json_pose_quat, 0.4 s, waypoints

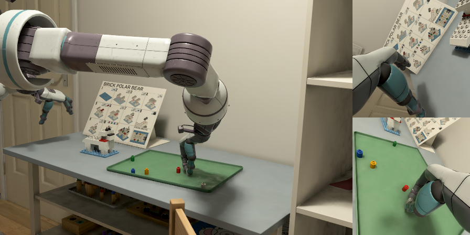R 529 -550 29, 0 0 -100, 77 64 0, 0, tips 21 43 153, 24 73 154, 9 54 87. L 679 148 142, 40 26 -88, -84 48 -24, 119, tips 22 14 152, 30 -130 154, 6 -130 154. Camera -1048 -1081 567, 92 34 -20, 35 -94 3
{"right": {"position": [0.529, -0.550, 0.029], "rotation": [0.000, -0.427, -0.904, 0.001], "gripper": 0.000, "thumb": [0.021, 0.043, 0.153], "index": [0.024, 0.073, 0.154], "middle": [0.009, 0.054, 0.087]}, "left": {"position": [0.679, 0.148, 0.142], "rotation": [0.248, -0.508, 0.825, 0.008], "gripper": 0.119, "thumb": [0.022, 0.014, 0.152], "index": [0.030, -0.130, 0.154], "middle": [0.006, -0.130, 0.154]}}

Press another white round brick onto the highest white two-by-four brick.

{"right": {"position": [0.529, -0.550, 0.032], "thumb": [0.022, 0.055, 0.149], "index": [0.026, 0.062, 0.151], "middle": [0.009, 0.054, 0.081]}, "left": {"position": [0.680, 0.148, 0.142]}}
